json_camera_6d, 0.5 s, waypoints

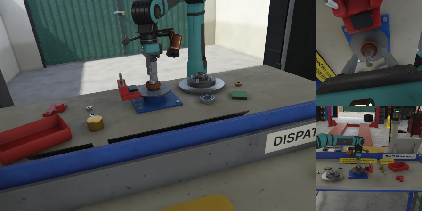R -23 -119 883, 8 90 42, -25 -39 89, 70. Camera 371, -8 -90 -42
{"arm": {"position": [-0.023, -0.119, 0.883], "rotation": [-0.963, 0.180, -0.198, -0.254, -0.386, 0.887], "gripper": 0.070}}

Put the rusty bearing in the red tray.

{"arm": {"position": [-0.020, -0.090, 0.897], "rotation": [-0.963, 0.181, -0.198, -0.255, -0.387, 0.886], "gripper": 0.030}}
